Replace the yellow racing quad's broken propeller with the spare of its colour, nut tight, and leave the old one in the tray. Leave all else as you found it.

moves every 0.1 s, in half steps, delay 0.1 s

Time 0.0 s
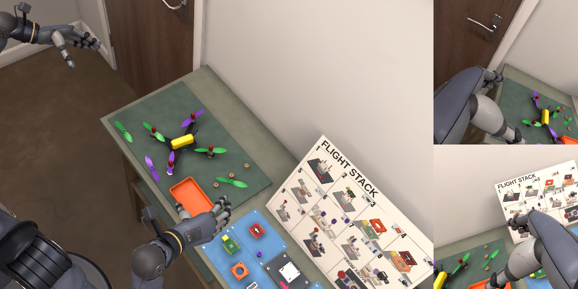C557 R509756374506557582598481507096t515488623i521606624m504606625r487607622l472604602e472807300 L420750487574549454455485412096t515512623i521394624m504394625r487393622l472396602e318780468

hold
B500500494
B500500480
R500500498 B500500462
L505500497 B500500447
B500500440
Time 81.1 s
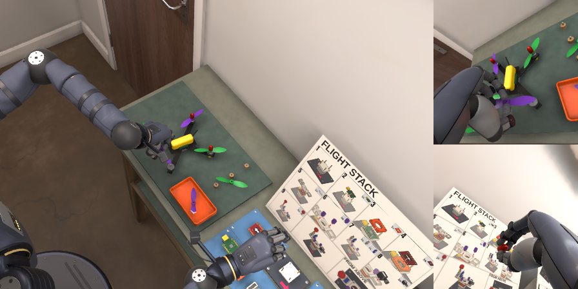C557 R557762355574555538549417525005t514536624i524556625m506556625r490543556l478542551e475749257 L478786429500600500444500417001t518465606i519443608m507455563r490458556l478458551e401733457

hold
hold
L498500500
L500504498
L499522496e500502500
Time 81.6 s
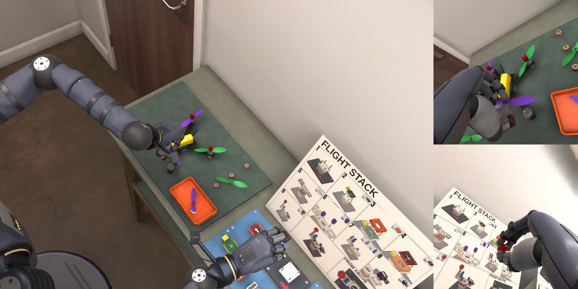C557 R557762355574555538549417525005t514536624i524556625m506556625r490543556l478542551e475749257 L485787429500600500443500418001t518465606i519443608m507455563r490458556l478458551e404734454

L495542495
L491548496
L493548496
L497538497
L499526498
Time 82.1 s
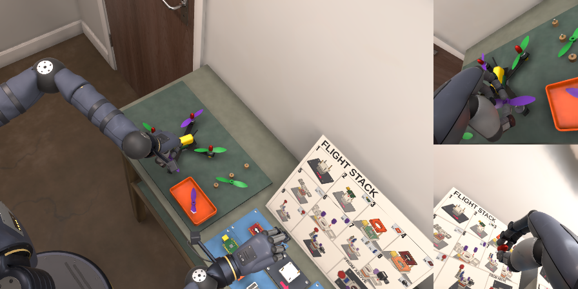C557 R557762355574555538549417525005t514536624i524556625m506556625r490543556l478542551e475749257 L484795428500600500443500418001t518465606i519443608m507455563r490458556l478458551e405738455

L498512500
hold
L500500500
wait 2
Rm500497499 L500502500
L500504500
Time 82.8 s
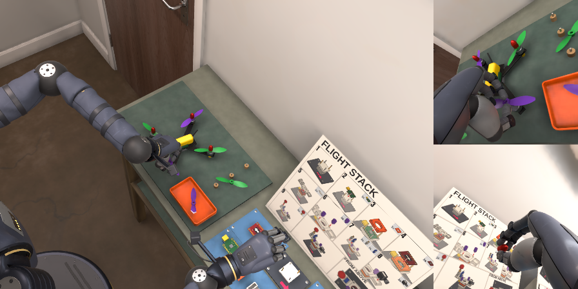C557 R557762355574555538549417525005t514536624i524556625m506556625r490543556l478542551e475749257 L484800428500600500443500418001t518465606i519443608m507455563r490458556l478458551e405740455

L500506500
L500508500
L500508500
L500508500
L500510500
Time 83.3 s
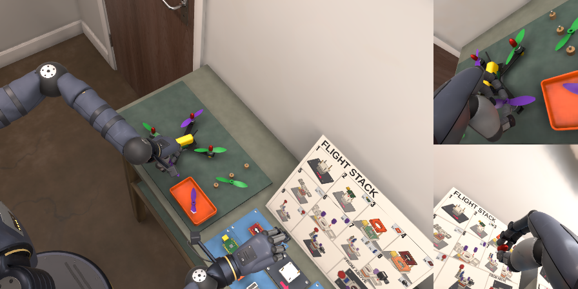C557 R557762355574555538549417525005t514536624i524556625m506556625r490543556l478542551e475749257 L484802428500600500443500418001t518465606i519443608m507455563r490458556l478458551e405741455

L500510500
L500510500
L500510500
hold
hold
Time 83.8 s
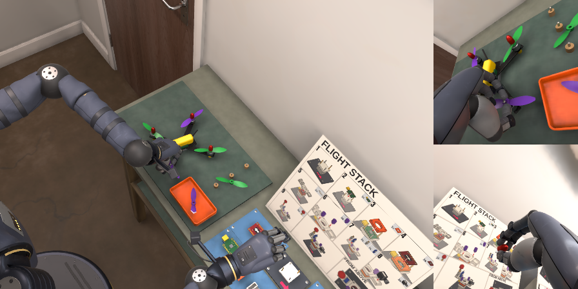C557 R557762355574555538549417525005t514536624i524556625m506556625r490543556l478542551e475749257 L484805427500600500443500418001t518465606i519443608m507455563r490458556l478458551e405743454

hold
Lt501496498i500505497
Lt501500500i500501500
L500498500t500502500i500498500
R497500503 Lt499503500i500497500
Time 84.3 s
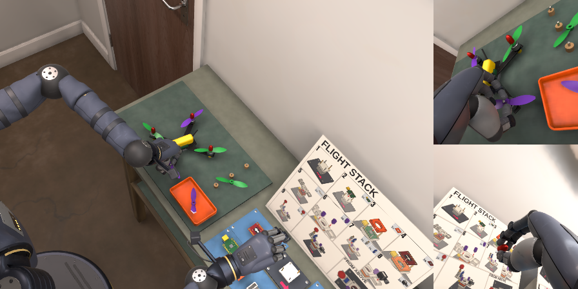C557 R557762355574555538549417525005t514536624i524556625m506556625r490543556l478542551e475749257 L484805427500600500443500418002t518466606i519443608m507455563r490458556l478458551e405743454

R483504516495494503500 Lt499504500i500496499
R467510533488486507500 L500496500t499505500i499494500m500501503r500501502l500501501
R451514547483480510500 L498476500t500502500i499495500m500501506r500501504l500500503
R439516559478476513500 L498452501l501502505e496470501
R434518564476474514500 L497430503m499500506r500501507l500501503e491460504
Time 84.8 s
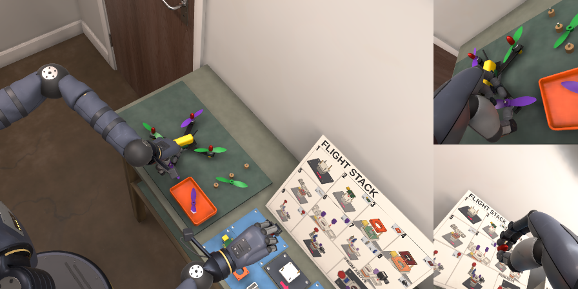C557 R551764361568562540550421536005t514536624i524556625m506556625r490543556l478542551e476748258 L484803427500600500443500418010t517472606i518436608m507456566r490459558l478459553e405742455

R434518566478474515500 L494420509m499500506r500501505l501502504e486452505
R436520566478474515500e525472531 L478424527508504494500r500500505e464458526
R436520566476474512500e527466538 L460436550517508484500r500500502l501501503e440462547
R434516566476474512500e528462542 L443454568520512478500e421470560
R432520565476474514500 L434466578522512477500e407478563
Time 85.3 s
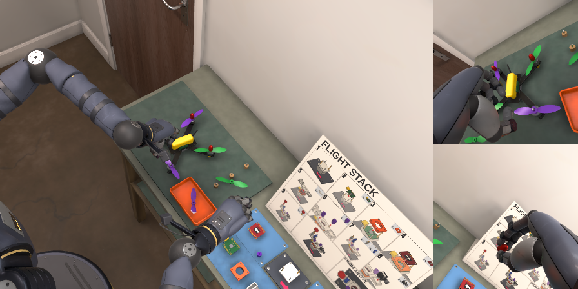C557 R533770378549578539548438563005t514536624i524556625m506556625r490543556l478542551e482742265 L480784433506600506441508420010t518471606i518435608m506456574r490460566l479461558e398731460

R436520566478476515500t501508497i498496498 L433472582524512477500l500500501
R438520565478476515500t501507498 L435472582524512477500
R436520566478474515500e524448568 L435472582524512477500
R434520566478474515500e519442577 L433472582525514475500
R436518566476474514500e518454581 L432472581525514475500
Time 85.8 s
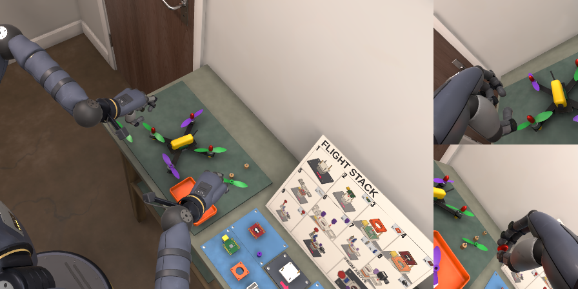C557 R517775394531590531539458582005t514536624i523557625m506556625r490543556l478542551e489731281 L466776454527593523437535431010t518471606i518435608m506456574r490460566l479461560e370729476

R436520566476474514500e517470587 L431474583525512475500
R436522566478476515500 L433476582522512477500
R436522566478476515500 L435474582522512477500e364534500
R433520567478474515500 L435474584525512475500e367538488
R436520566478474513500 L436474581525512475500e377540479
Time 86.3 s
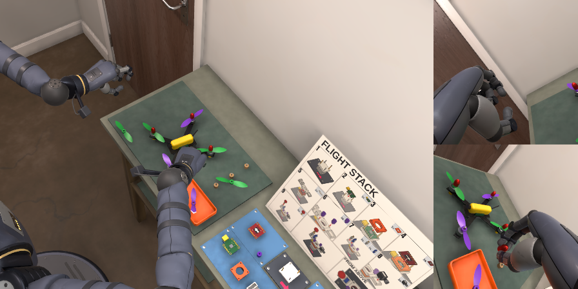C557 R497782414511598514520484597005t514536624i523557625m506556625r490543556l478542551e494721305 L448767479553576539442565451010t518471606i518435608m506456574r490460566l478461560e335736482

R446518556482478512500 L443480568520510478500
R458514541487484509500 L457484553517508484500
R478508521492492506500 L478492529
L494496509503502497500
hold
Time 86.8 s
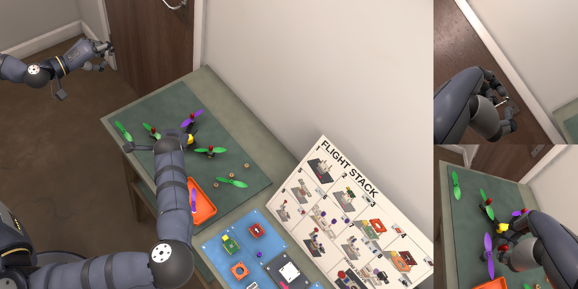C557 R484786426501600500503500600005t514536624i523557625m506556625r490543556l478542551e494720325 L435762496567559545451581467010t518471606i518435608m506456574r490460566l478461560e312744477

R500500498
R500500500502494500500
R500502500500468500500i500496499e516548494
R502502499500442500500
R504504499500424500500t500508497
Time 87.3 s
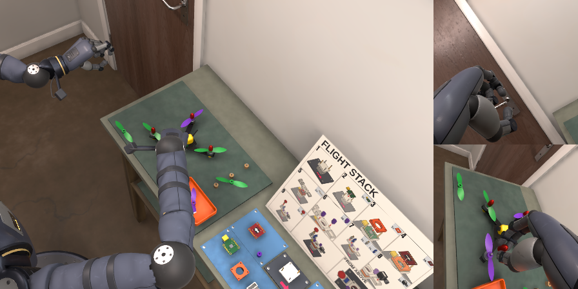C557 R484786426500600500493500600005t514536624i523557625m506556625r490543556l478542551e495725324 L435762496568558545451581468010t518471606i518435608m506456574r490460566l478461560e311744477

R502504500500416500500t500509497i499495499m500496498
R500504500500410500500t500510497m500495498
R500504502500400500500t501510497i499494498
R500504500500392500500e476530595
R500504500500390500500m500495497
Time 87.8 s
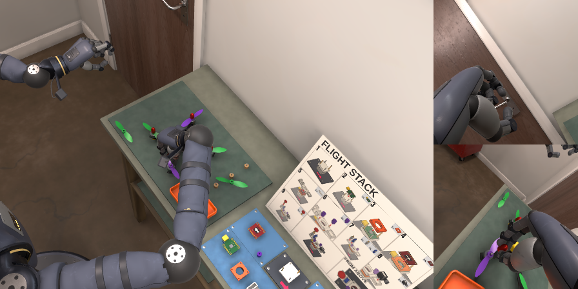C557 R485787426500600500424500565005t513537624i524556625m506556626r490543556l478542551e496741335 L436762496568558545451581468010t518471606i518435608m506456574r490460566l479461560e311744477

R500504500500400500500
R502514500500430498500e464504575
R504518501500456498500e473502547
R507520498499468498500t502508498i498497499m500496499e478506536
R507522498499474498500t502507498e482508530
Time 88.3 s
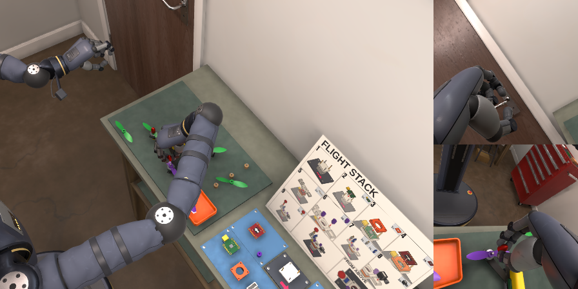C557 R485790426499600501400499496004t513537624i524556625m506556625r490543556l478542551e488744357 L436762496568558545451581468010t518471606i518435608m506456574r490460566l479461560e311744477

R504524499499482498500e487510517
R502524500e493506511
R500524500500496500500
R500520500
R500512500
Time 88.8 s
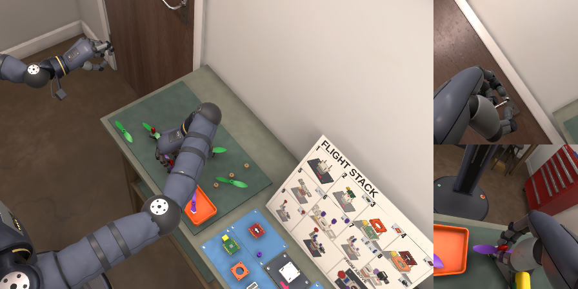C557 R486796426500600500402500481005t514536624i523557625m507556626r490543556l478542551e485747361 L436762496568558545451581468010t518471606i518435608m506456574r490460566l479461560e311744477

Rt501509497
Rt501510497i500495498
Rt501511497i499494498
R500506500499510498500m499496498
R500506500499540498500
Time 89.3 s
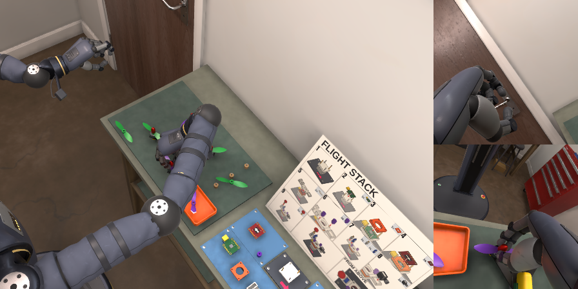C557 R486797426499600500402500481005t514536624i524556625m507555625r490543556l478542551e485747361 L436762495568558545451581468010t518471606i518435608m506456574r490460566l479461560e311744477

R500504498500570500500
R503504497502590500500e551502399
R501502496502602500500
R499498498502606500500e537484396
R499498498502604500500
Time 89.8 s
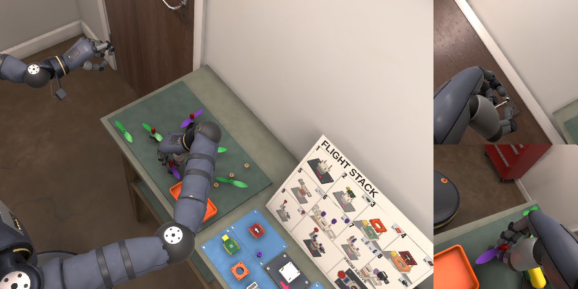C557 R486798426501600500410501543004t514537624i523557625m506556625r490543556l478542551e495748342 L436762496568558545451581468010t518471606i518435608m506456574r490460566l479461560e311744477

R498498500501596502500e515460425
R498498500501590502500e505440450
R498498500502580500500
R498498500502572500500
R498498500502568500500e486434498
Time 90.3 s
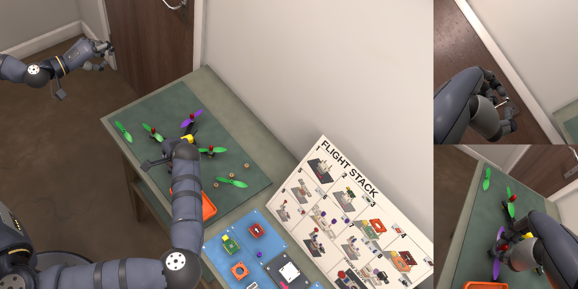C557 R486798426500600499473501596005t514537624i523556625m506556625r490543556l478542551e497736326 L436762496568558545451581468010t518471606i518435608m506456574r490460566l479461560e311744477

R496498499500566500500e487450509
R496498501500566500500e495486511
R500498502500568500500e500510515
R501498502500576500500
R500498502500590500500
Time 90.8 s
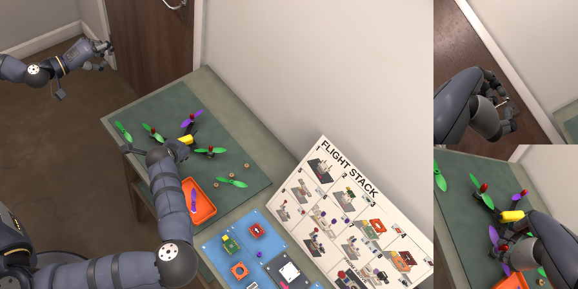C557 R485798426500600500533500594005t513537624i523556625m506556625r490543556l478542551e496728327 L436762496568558545451581468010t518471606i518435608m506456574r490460566l479461560e311744477

R497498503500600500500
R499498504500606498500e469488587
R501498504500606498500
R501498502498606500500e460502593
R500500502498606501500
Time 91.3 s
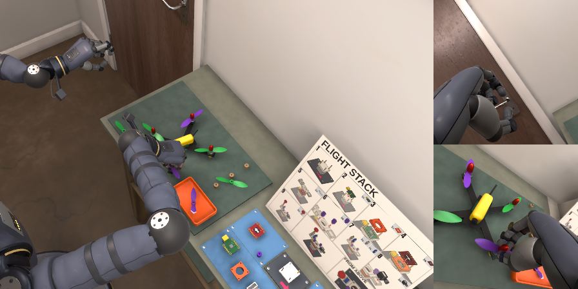C557 R485798427500600501595499533005t513537624i523556625m506556625r490543556l478542551e490726346 L436762496568558545451581468010t518471606i518435608m506456574r490460566l479461560e311744477

R500500502498606500500e456518582
R500500500498606500500 L500500500
R500498500500606502500e458526566
R498502500500600502500e456516557
R498500500500590502500e458508549
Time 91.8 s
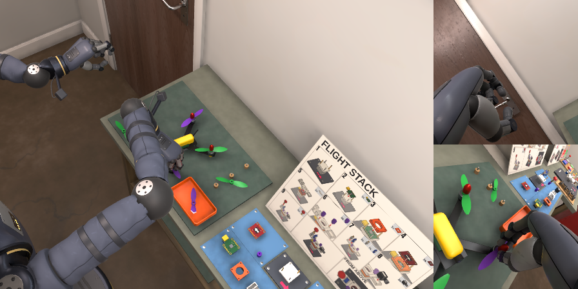C557 R486798427500600500580500440005t513537624i523556625m506556625r490543556l478542551e480731366 L436762496568558545451581468010t518471606i518435608m506456574r490460566l479461560e311744477

R498498500500568502500
R500498498500534500500
R500500498t502508497i499495498
Rt502507498i500496498m500496498
hold
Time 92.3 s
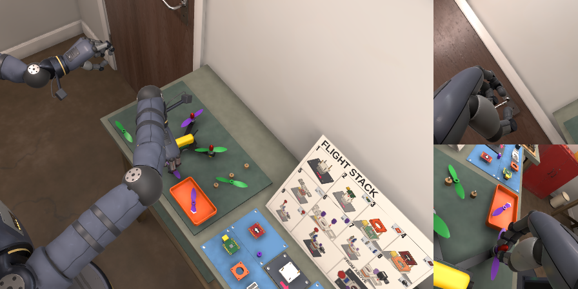C557 R486798427500600500542500409005t513536624i523556625m506556625r490543556l478542551e474734373 L436762496568558545451581468010t518471606i518435608m506456574r490460566l479461560e311744477

hold
R500498500t501506498i499497499m500497499
R500496500500496502500t500502500i499499500m500499500
R499496498500468502500t500499500i500501500m500501500
R499496498500436500500t500498500i500502500m500502500e517466473
R499496498500414498500t500497500i500503500m500503500
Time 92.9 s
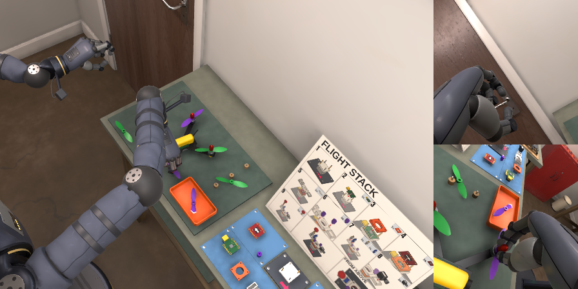C557 R486798427499600500551500414007t514535625i524557625m506557626r490543556l478542551e475733372 L436762496568558545451581468010t518471606i518435608m506456574r490460566l479461560e311744477

R499498498500402500500t500496500i500504500m500504500
R499500498500396500500i500503500e534464441
R500500500500396500500m500503500
R498500500500396500500r500498503l500500503
R499500498500396500500t501500500r500498506l500499504e539484419
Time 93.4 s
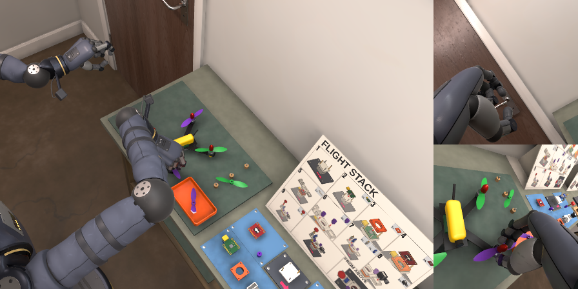C557 R485798427500600500599500486016t514531625i524561625m506561626r490543556l478542551e483723358 L436762496568558545451581468010t518471606i518435608m506456574r490460566l479461560e311744477

R501500496500396500500r500499505l501497506
R500498498500398502500i500501501r500500503l500499503
R500500498501398502500r500500502e535514414
R502502499501398502500i500501500r500500502l500500502e523508427
R502500499502412500500r500500502e514504444
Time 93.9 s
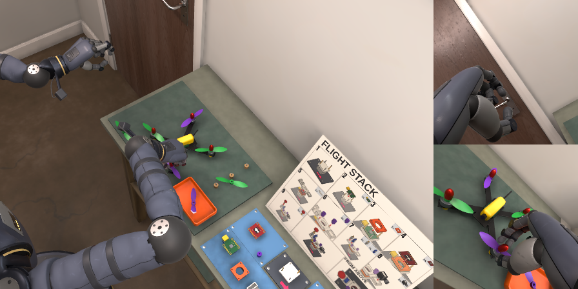C557 R485797426500600499575501566017t514531625i524562626m506562626r490541562l478540556e492723335 L436761496568558545451581468010t518471606i518435608m506456574r490460566l479461560e311744477

R502500500502426500500r500500502
R504500501501432502500r500500502
R504500501500436502500r500500502l501500501
R504500501500436500500e517560484
R502500499500436500500
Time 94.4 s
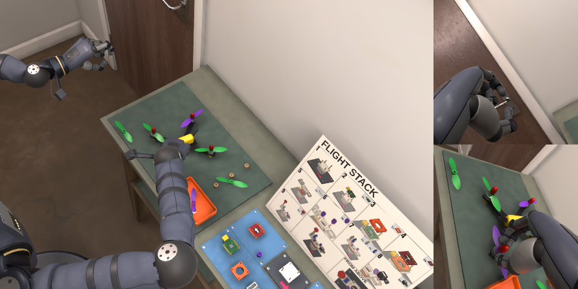C557 R485797426500600500503500600017t514531625i524563625m506562626r490541565l478540558e496727326 L436762496568558545451581468010t518471606i518435608m506456574r490460566l478461560e311744477

R502502499500432500500l500499501
R502500500500424500500
R500502500500414500500
R500502500500406500500e488538569
R502502500500398500500
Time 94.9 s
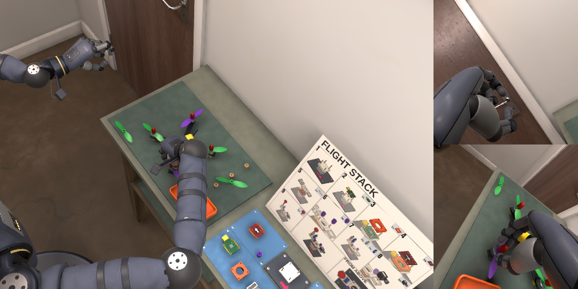C557 R486798426500600500440501580017t514531625i524563625m506562626r490541566l479539560e498744330 L436761496568558545451581468010t518471606i518435608m506456574r490460566l478461560e311744477

R501500502500396500500
R500500502500398500500e456508606
R500500502500406500500
R500500500499422498500
R500500500499456498500
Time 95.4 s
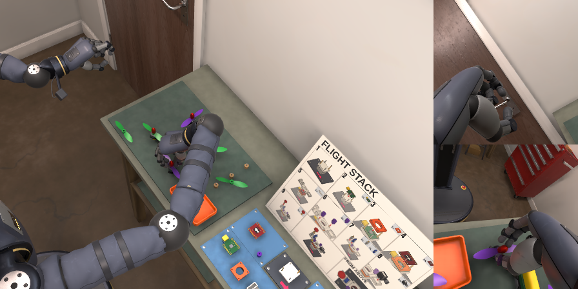C557 R486798426499600501400499501017t514531625i524563625m506562626r490541566l479539560e489748355 L436762496568558545451581468010t518471606i518435608m506456574r490460566l479461560e312744477

hold
R502500499499498498500
hold
Rt501506500i500495500m500494500
R502500500
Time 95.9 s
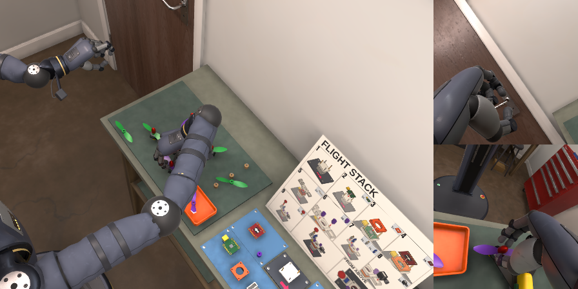C557 R486798426499600500402499482017t514531625i524563625m506562626r490541566l479539560e485748362 L436762495568558545451581468010t518471606i518435608m506456574r490460566l479461560e312744477

R504500501500500498500t500506500i500495500m500494500
Rt500500499i500495500m500494499
Ri500495500m500499499
Rt500505498i499499499m500497498
Rt501511498i499499499m500496498r500500499l500500498
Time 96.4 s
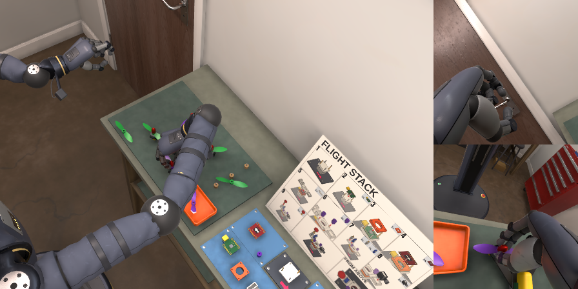C557 R486798427500600500402500481008t515533624i524556626m506557626r490541566l479539560e485748362 L436761496568558545451581468010t518471606i518435608m506456574r490460566l479461560e312744477

Rt501512498i499499499m500495498r500500497l501500497
R500498500500506500500t501510498i499497499
R498500500500534500500r500500497l501501497e524496465 Le498500500
R499500498500566500500i499496498r500500497
R501500496500588500500t501509497i499495498l500500498
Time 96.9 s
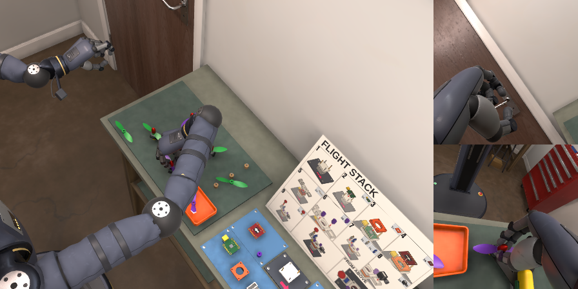C557 R486798427500600500400500492006t515536625i524558626m506557626r490541563l479539557e487748359 L436762496568558545451581468010t518471606i518435608m506456574r490460566l479461560e311744477

R500500498500600500500t501510496m500494497r500500497l500500498e545492396
R499500498500606500500t501511496i499495498m500493497l500500498
R499500498502604500500t501511496i499494498r500501497l500501498
R499498498502596500500l500501498e516460422
R498498500502588500500r500501498l500501498e505438448
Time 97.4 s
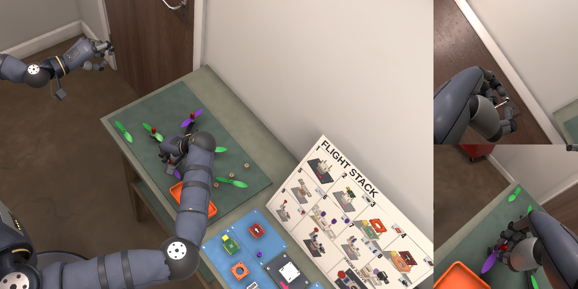C557 R486798426501600499431501573005t515537624i524557625m506557626r490541559l479540553e497745333 L436762496568558545451581468010t518471606i518435608m506456574r490460566l478461560e311744477

R498498500502580500500r499501498
R498498500502572500500e492434483
R500500500502566500500
R500500500500564500500
R498498500500566500500e491476510
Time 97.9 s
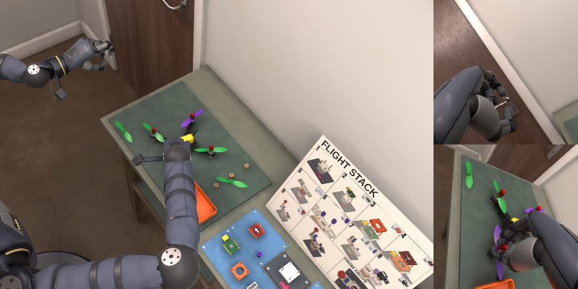C557 R486798426500600500496500600005t515537624i524557625m506557626r490542556l478541551e496729326 L436761496568558545451581468010t518471606i518435608m506456574r490460566l479461560e311744477

R500498502500566500500e501512513
R500500500500570500500
R500500500498584500500
R500498502498596500500e479484567
R499498504500602500500
